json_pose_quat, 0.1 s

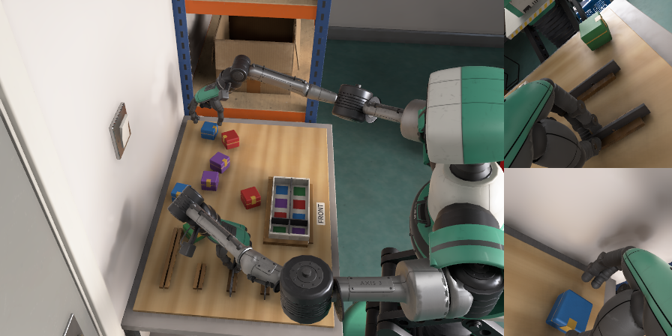R 744 -345 74, -1 0 -100, 100 -3 -1, 60, tips 15 10 124, 24 84 125, 6 84 125, -10 40 66, -22 39 59. L 534 128 34, 1 0 -100, 99 15 0, 0, tips 15 -38 124, 24 -52 126, 7 -52 125, -10 -40 63, -21 -39 57. Base. Camera 345 778 1016, 16 -70 -70, -97 -23 1
{"right": {"position": [0.744, -0.345, 0.074], "rotation": [0.002, -0.718, -0.696, 0.004], "gripper": 0.060, "thumb": [0.015, 0.010, 0.124], "index": [0.024, 0.084, 0.125], "middle": [0.006, 0.084, 0.125], "ring": [-0.010, 0.040, 0.066], "little": [-0.022, 0.039, 0.059]}, "left": {"position": [0.534, 0.128, 0.034], "rotation": [0.002, 0.651, 0.759, 0.001], "gripper": 0.000, "thumb": [0.015, -0.038, 0.124], "index": [0.024, -0.052, 0.126], "middle": [0.007, -0.052, 0.125], "ring": [-0.010, -0.040, 0.063], "little": [-0.021, -0.039, 0.057]}, "base": [0.000, 0.000, 0.000]}

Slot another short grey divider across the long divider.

{"right": {"position": [0.744, -0.345, 0.075], "gripper": 0.059}, "left": {"position": [0.534, 0.128, 0.057], "rotation": [0.003, 0.651, 0.759, 0.001], "thumb": [0.016, -0.049, 0.120], "index": [0.022, -0.047, 0.123], "middle": [0.006, -0.048, 0.123], "ring": [-0.010, -0.040, 0.061], "little": [-0.020, -0.040, 0.054]}}
